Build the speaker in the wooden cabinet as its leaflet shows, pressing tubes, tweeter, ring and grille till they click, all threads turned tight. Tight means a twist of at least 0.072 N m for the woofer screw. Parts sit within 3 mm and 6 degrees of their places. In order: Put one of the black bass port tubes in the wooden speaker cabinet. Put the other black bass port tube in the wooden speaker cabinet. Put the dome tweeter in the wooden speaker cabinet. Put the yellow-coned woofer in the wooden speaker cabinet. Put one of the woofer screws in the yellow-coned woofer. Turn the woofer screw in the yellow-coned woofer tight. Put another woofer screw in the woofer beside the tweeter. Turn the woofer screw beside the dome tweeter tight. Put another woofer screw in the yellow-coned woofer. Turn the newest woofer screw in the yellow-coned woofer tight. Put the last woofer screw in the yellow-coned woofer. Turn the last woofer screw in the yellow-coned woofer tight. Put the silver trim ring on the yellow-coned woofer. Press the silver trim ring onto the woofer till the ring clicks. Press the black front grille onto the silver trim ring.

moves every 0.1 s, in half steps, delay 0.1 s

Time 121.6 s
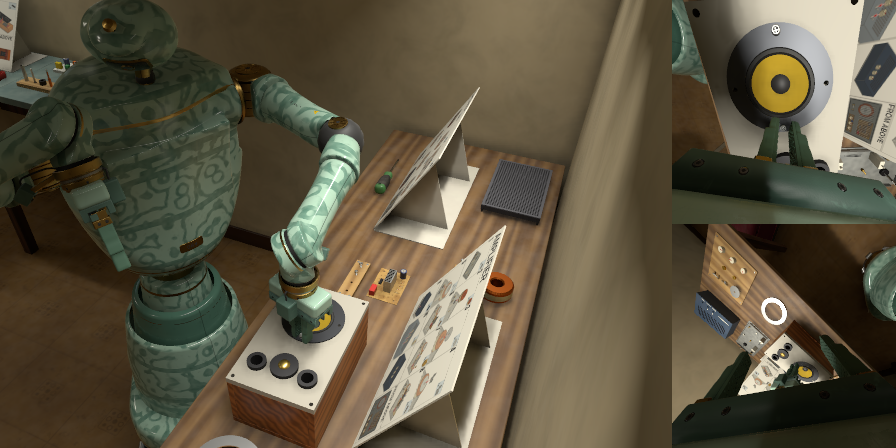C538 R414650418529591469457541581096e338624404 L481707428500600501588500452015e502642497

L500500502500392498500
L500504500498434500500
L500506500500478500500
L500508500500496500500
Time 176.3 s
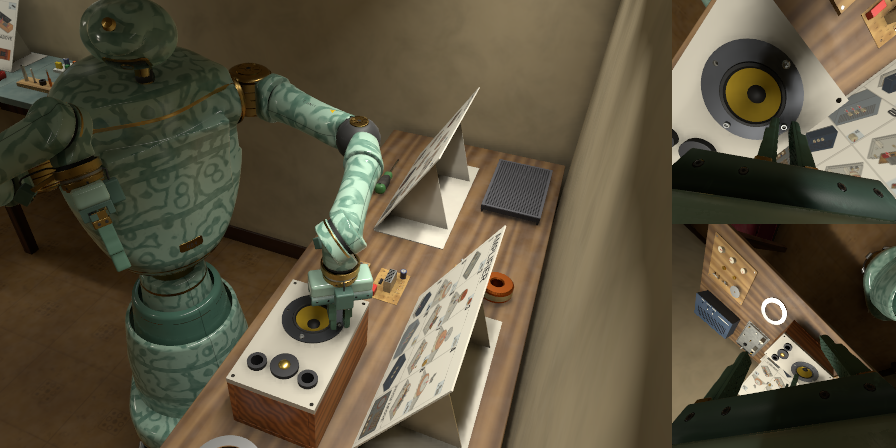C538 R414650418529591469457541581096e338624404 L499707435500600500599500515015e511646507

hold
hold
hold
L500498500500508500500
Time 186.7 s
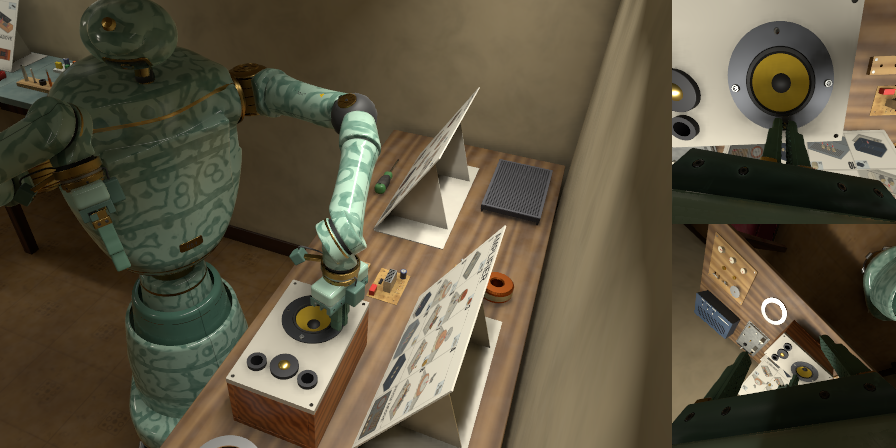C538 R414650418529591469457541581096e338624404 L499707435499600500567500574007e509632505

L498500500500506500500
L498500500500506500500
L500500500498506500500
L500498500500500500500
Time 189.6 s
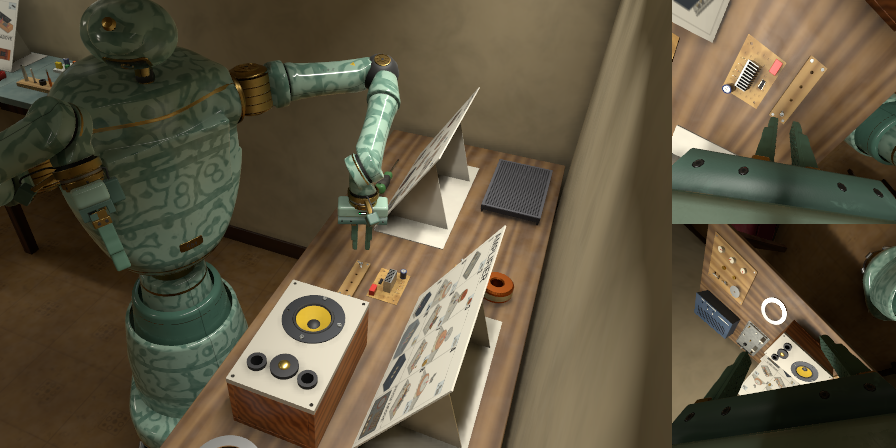C538 R414650419529591469457541581096e338624404 L514723509500600500400500495018e526642576

L502552502500480498500
L500522500500492498500
L498502502500498500500
hold
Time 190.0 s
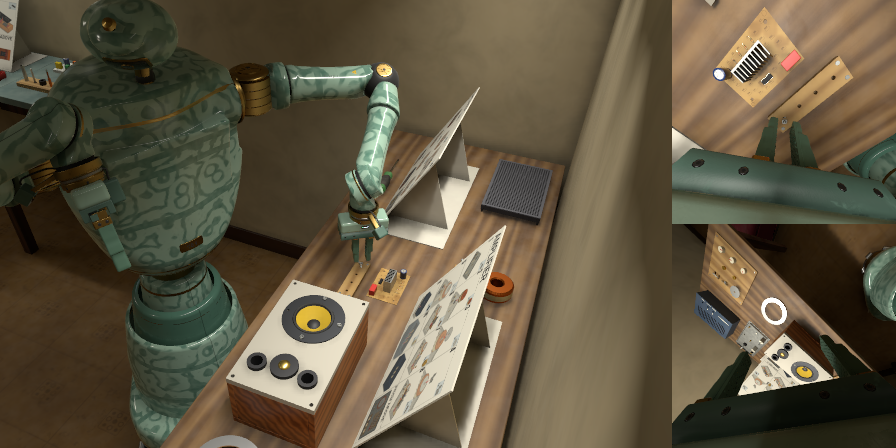C538 R414650418529591469457541581096e338624404 L514730509500600500401500485018e527645575

hold
hold
hold
L500508500e502494496
L500514498
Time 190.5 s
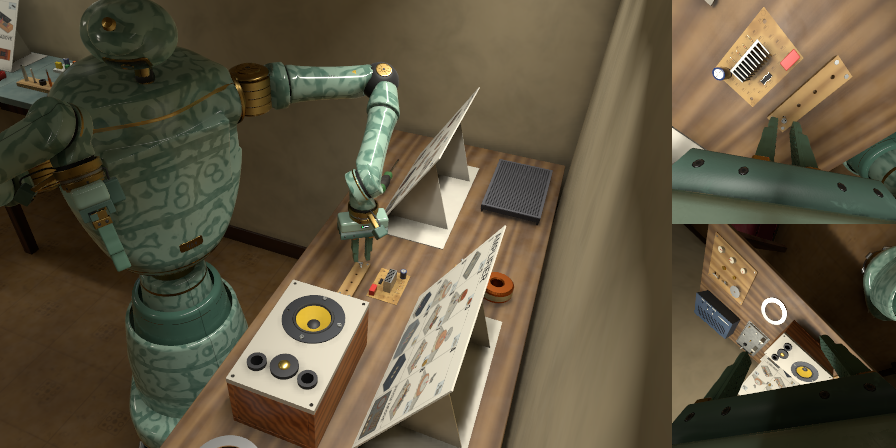C538 R414650419529591469457541581096e338624404 L514731509500600500401500486018e527644574

L500516500
L500514500
L500510502
L500508502
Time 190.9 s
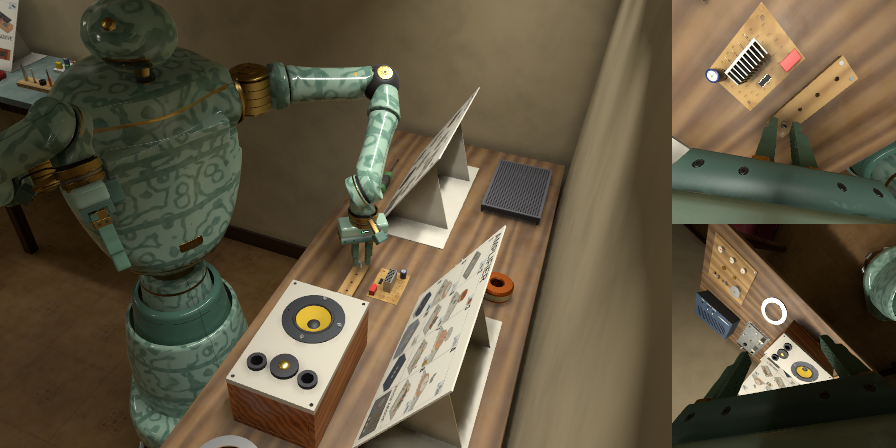C538 R414650418529591469457541581096e338624404 L514734509500600500401500486018e527645573

hold
hold
L498498500500500500482
hold
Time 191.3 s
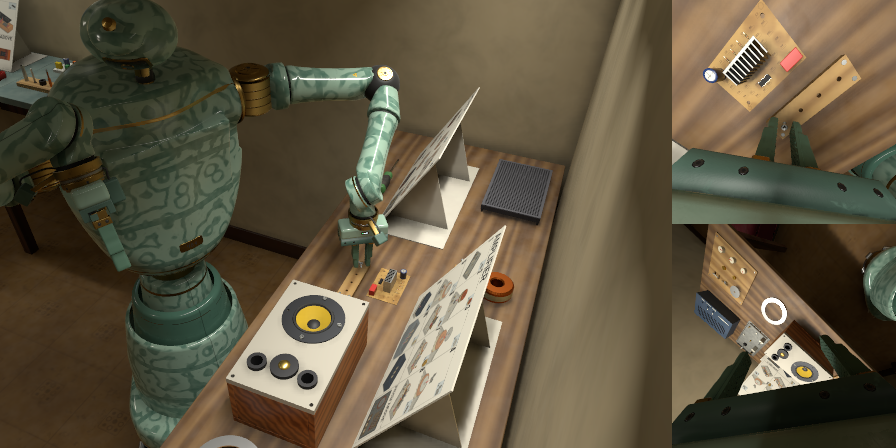C538 R414650418529591469457541581096e338624404 L514735509500600500401500486008e527645573

hold
L500500500
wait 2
L500468500500496500500
L498434500498486500500
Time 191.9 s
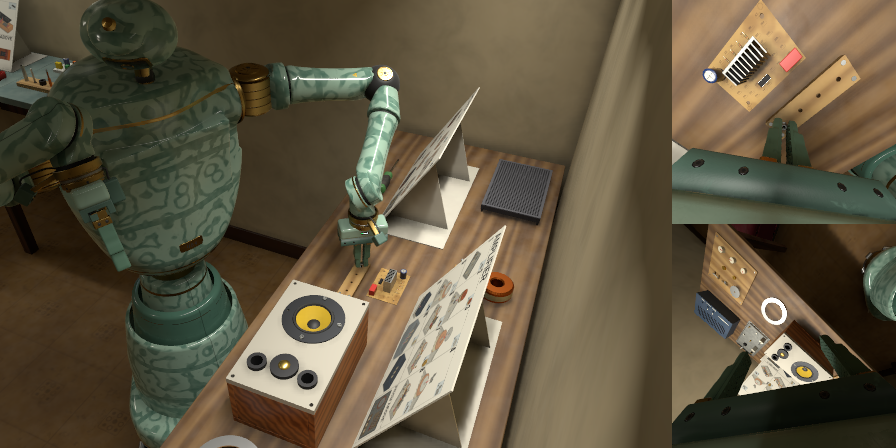C538 R414650418529591469457541581096e338624404 L514732509500600500401500484008e527644573

L496408500500462500500
L492398492500438502500
L478404467500426502500
L463418442502424502500
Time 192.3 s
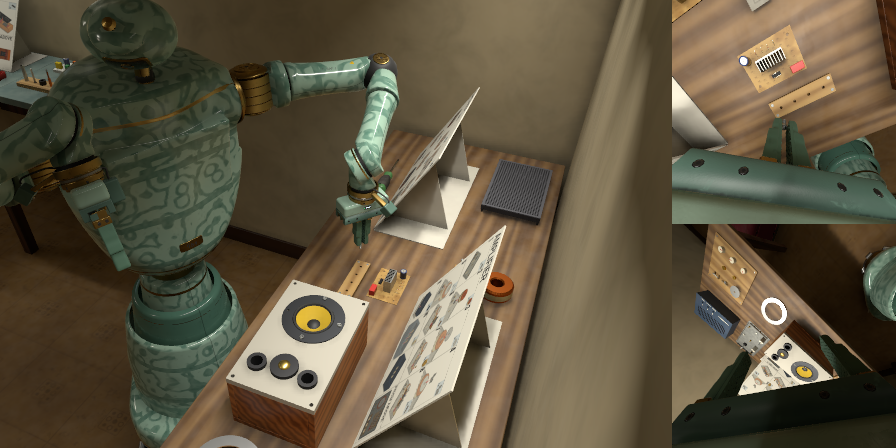C538 R414650419529591469457541581096e338624404 L512712506500600499416499446008e526639576

L454428427502424502500e512468417
L450434421500424502500
L446452417500424500500
L443474413500426502500
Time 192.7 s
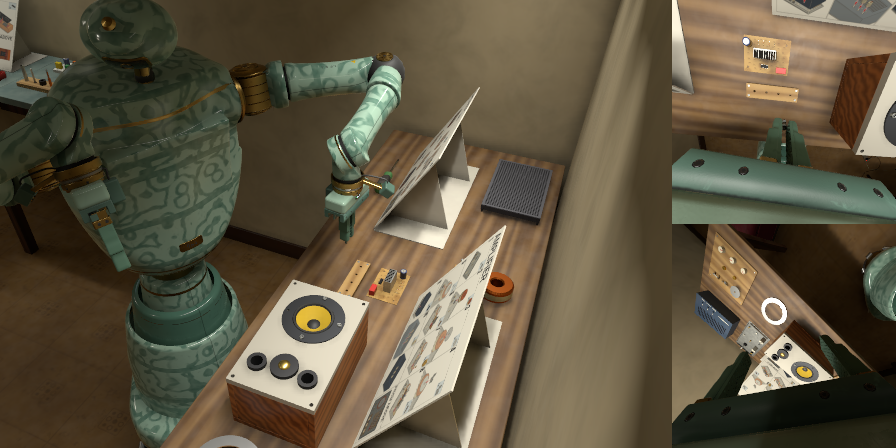C538 R414650419529591469457541581096e338624404 L501698489501600500459500409008e528633556

L441488407500426502500
L441496405498426500500
L441500405498426500500
L441500407498426500500
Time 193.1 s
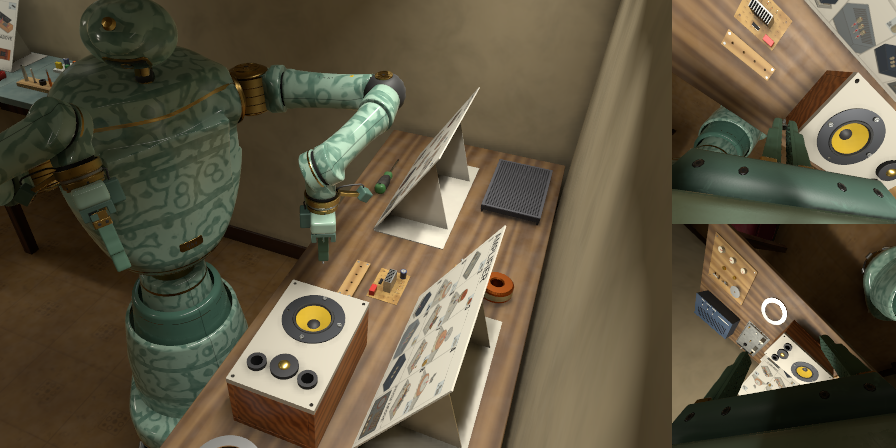C538 R414650418529591469457541581096e338624404 L488697468500600501515501401008e524636532

L441500405498426500500
L443502409498428500500
L456516428498442500500
L469528450498460500500
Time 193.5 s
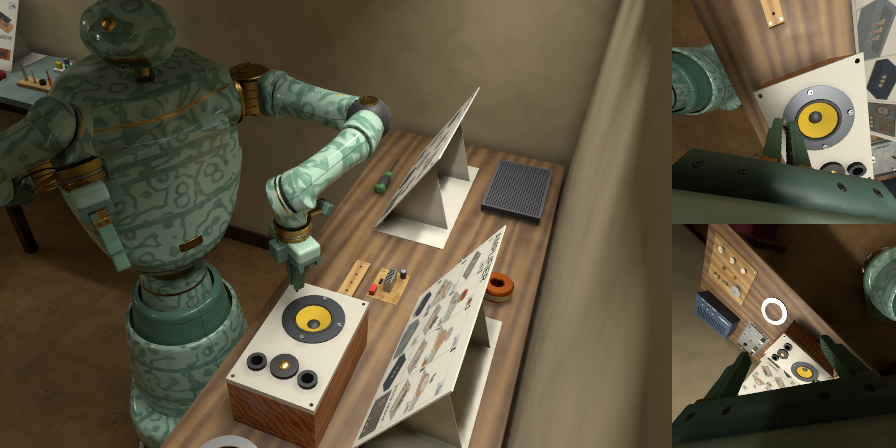C538 R414650418529591469457541581096e338624404 L476698449500600501562501421008e514640512

L485520473498478500500
hold
L502500500498500500500
hold
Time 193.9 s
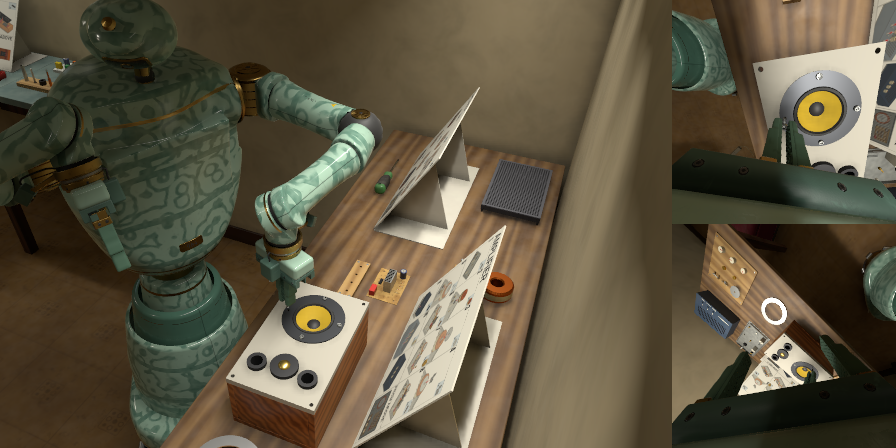C538 R414650418529591469457541581096e338624404 L474701446500600500569500428008e512642508

hold
hold
L500500502
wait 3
L500504502
L502506502
